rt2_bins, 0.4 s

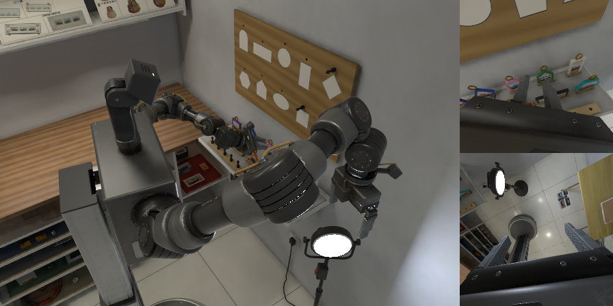R 501 -382 520, 0 0 -100, 0 -100 0, 110. L 609 288 228, 87 7 -48, -13 -92 -37, 28. Base. Camera 31 -828 1209, 27 72 -63, 93 -37 -3

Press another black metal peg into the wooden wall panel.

0 128 128 128 128 128 128 0 109 133 101 116 166 130 191 128 128 128
